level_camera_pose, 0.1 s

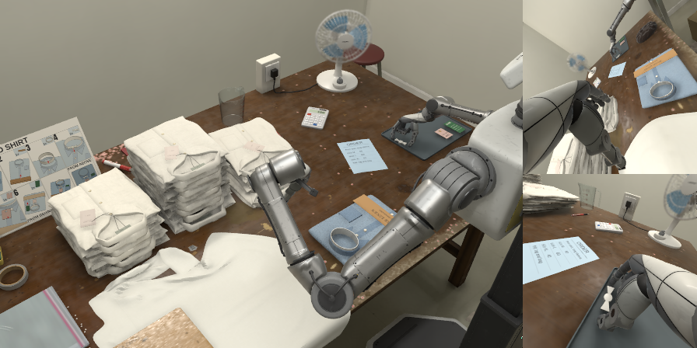R 612 1352 1794, -23 94 -25, -72 1 70, 43, tips 12 10 134, 16 92 135, 7 47 80, -11 44 72. L 96 1031 1108, -19 97 14, -48 3 -88, 104, tips 9 10 133, 25 -112 135, 6 -113 135, -11 -113 131. Base. Camera 1373, 0 65 76, 100 0 0
R653838698477594475428501570043t500500500i500500500m500500500r500500500 L524758527481597514452503412104t500500500i500500500m500500500r500500500 B500500500

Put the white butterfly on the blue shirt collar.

R653838698477594475428500570038t500503500i500494500m500500501r500500501
